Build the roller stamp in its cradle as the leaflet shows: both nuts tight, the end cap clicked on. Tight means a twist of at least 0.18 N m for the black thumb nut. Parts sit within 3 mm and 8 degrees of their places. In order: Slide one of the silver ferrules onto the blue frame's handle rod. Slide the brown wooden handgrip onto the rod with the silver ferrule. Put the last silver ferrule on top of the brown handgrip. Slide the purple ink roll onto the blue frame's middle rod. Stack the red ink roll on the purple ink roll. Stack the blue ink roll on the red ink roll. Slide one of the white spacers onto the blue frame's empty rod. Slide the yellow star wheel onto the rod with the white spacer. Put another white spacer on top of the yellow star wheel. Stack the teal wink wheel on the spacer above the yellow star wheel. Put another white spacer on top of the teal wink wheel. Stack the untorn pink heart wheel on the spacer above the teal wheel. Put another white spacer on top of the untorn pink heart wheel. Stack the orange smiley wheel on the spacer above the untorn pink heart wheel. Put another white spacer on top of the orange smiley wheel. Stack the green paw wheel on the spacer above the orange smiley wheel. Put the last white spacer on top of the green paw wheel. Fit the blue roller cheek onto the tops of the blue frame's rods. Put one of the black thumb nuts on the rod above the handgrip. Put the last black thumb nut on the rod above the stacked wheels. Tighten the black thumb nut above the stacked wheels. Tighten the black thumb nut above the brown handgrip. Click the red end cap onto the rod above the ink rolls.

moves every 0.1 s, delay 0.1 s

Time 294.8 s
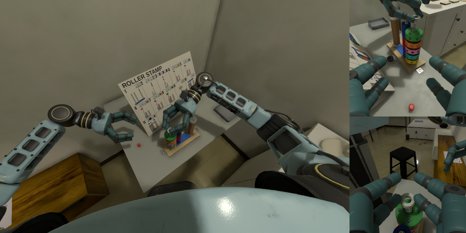C556 R492599307440534428423500564017t519484631i519516631m481517631r481483631e584591299 L453608313591541500500500400059t519538631i519462631m481462631r481537631e380590239 E491555

R501520500t500492500i500508500m500500498r500501498
R501512499m500501498r500500498
Rm500502498r500499498
Rt500498500m500502499r500498499
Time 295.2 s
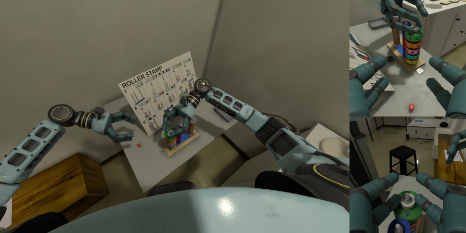C556 R492606308440534428423500564027t519478631i519521631m481518630r481482631e583593298 L453608313591541500500500400059t519538631i519462631m481462631r481537631e380590239 E491555

Rm500503500r500497499
Rm500504501r500496500
Rm500504502r500496501
hold
